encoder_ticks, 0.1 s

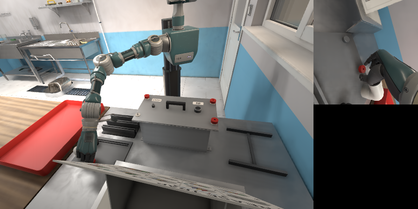R joints 58 78 -74 69 72 -33 -5, 547 -626 32, 2 -34 -94, 100 -1 2, 20, tips 15 22 125, 15 70 126, 7 43 74, -10 40 66, -21 40 59. Torso joints 657. Base. Camera 1012 -395 587, -80 17 -58, 26 96 -9
2710,2935,1201,2828,2863,1675,1993,20,15,22,125,15,70,126,7,43,74,-10,40,66,-21,40,59,657,0,0,2048

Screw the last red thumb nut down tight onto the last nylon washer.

2703,2929,1199,2821,2862,1684,1995,13,15,27,125,15,63,126,6,43,73,-10,40,66,-21,40,60,657,0,0,2048
